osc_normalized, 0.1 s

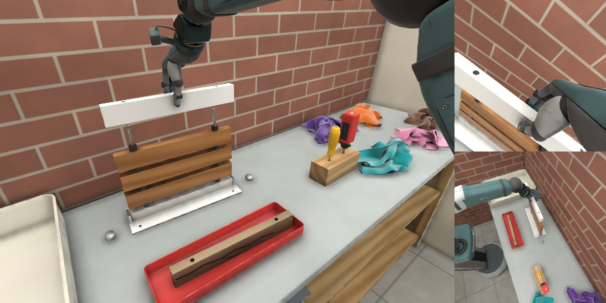R 708 144 347, -1 11 -99, 100 5 -1, 16, tips 15 30 124, 24 61 125, 8 62 125. Base. Camera 105 299 527, 79 -39 -48, -46 -89 -3

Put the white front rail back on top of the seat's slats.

[0.047, 0.002, -0.004, 0.000, 0.000, 0.000, 0.98, 0.006, -0.001, 0.001, 0.000, 0.000, 0.000, 0.000, 0.000, 0.000, 0.000, 0.000, 0.000]
